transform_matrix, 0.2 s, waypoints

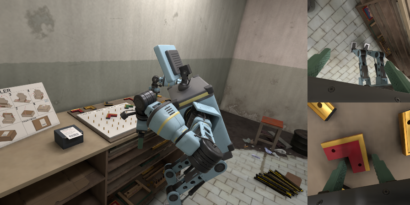R 289 -633 894, 0 0 -100, -83 56 0, 52. L 371 382 1043, 1 -26 -97, 0 -97 26, 110. Base. Camera 367 1129 1486, -5 -94 -34, -99 1 11
right matrix: -0.563 -0.827 0.002 0.289 -0.827 0.563 0.000 -0.633 -0.001 -0.002 -1.000 0.894; gripper: 0.052
left matrix: 1.000 0.000 0.006 0.371 0.002 -0.966 -0.258 0.382 0.006 0.258 -0.966 1.043; gripper: 0.110
base: 0.000 0.000 0.000

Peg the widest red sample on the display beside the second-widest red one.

right matrix: -0.563 -0.827 0.005 0.288 -0.827 0.563 -0.001 -0.633 -0.002 -0.005 -1.000 0.887
